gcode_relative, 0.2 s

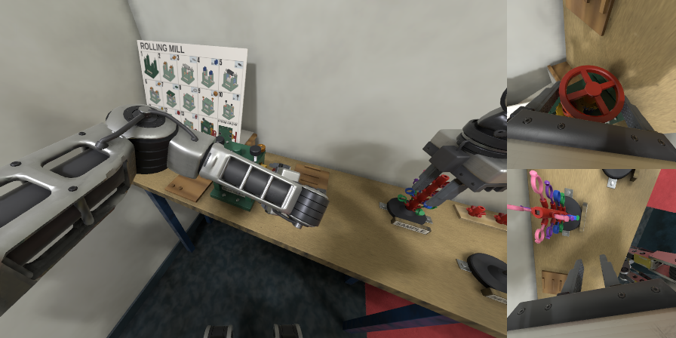R 337 -370 1012, 0 0 -100, -100 0 0, 31. L 454 -50 911, 77 24 -60, -64 28 -71, 101. Base. Camera 122 -1 1296, 72 -1 -70, -1 -100 0

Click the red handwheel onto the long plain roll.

T2 G91 G1 X0.0 Y0.0 Z-0.9 A0.2 B0.2 C0.2 S110.0
